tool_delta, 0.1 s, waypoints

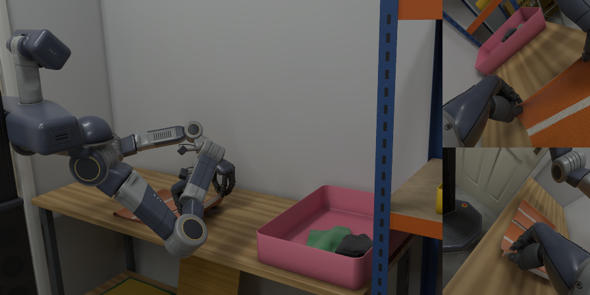R -150 657 1564, 2 100 -1, -81 2 59, 0, tips 16 36 125, 22 50 126, 2 49 125, -12 47 122, -27 49 110. L -30 658 1727, 4 100 -3, -81 5 59, 0, tips 14 -36 125, 21 -51 126, 2 -52 126, -12 -47 122, -28 -49 110. Base. Camera 1522, -1 28 96, 100 5 0

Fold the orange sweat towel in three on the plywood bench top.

R500565431511500500500t505540479i497477488m503490494r500501500l500500500 L500563428507500500499t506462480i498522489m502511493r500499500l500500500 B500500500
